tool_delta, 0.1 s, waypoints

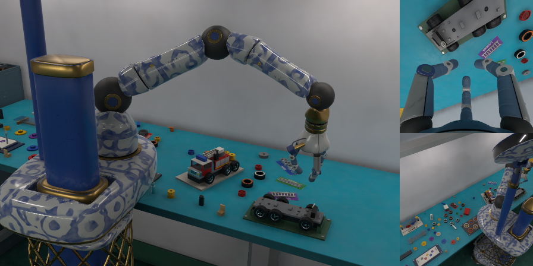R 336 609 1179, 3 99 17, -11 -16 98, 36, tips 0 -27 147, 22 13 146, -22 13 147. Base. Camera 757, 1 39 92, 100 -2 0

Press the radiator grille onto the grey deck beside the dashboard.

R536617514500503489500t500500501i500500500m500500500 B500500500
